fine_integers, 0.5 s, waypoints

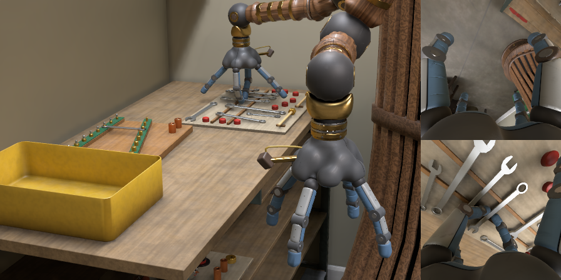R 4 -793 29, -2 1 -100, 76 64 0, 11, tips 0 -15 178, 146 0 158, 0 15 179, -146 0 157. L 477 328 105, 0 0 -100, 44 -90 0, 195, tips 0 110 179, 110 0 179, 0 -110 179, -110 0 179. Base. Camera 1157 1236 653, -43 -85 -32, -89 46 -2
449,-79314,2940,-13142,-28280,-83,1115,0,-1536,17839,14577,-1,15755,7,1539,17908,-14587,2,15747,47660,32812,10484,30584,7115,-79,19540,0,10971,17885,10981,0,17880,-2,-10983,17879,-10983,0,17879,0,0,0

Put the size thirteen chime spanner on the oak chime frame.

540,-79136,4540,-13194,-28352,-131,0,0,178,16862,13777,-1,16355,7,-1033,16310,-13825,2,16363,47637,32830,10524,30585,7115,-80,19540,0,10971,17885,10981,0,17880,-2,-10982,17879,-10983,0,17879,0,-26,0
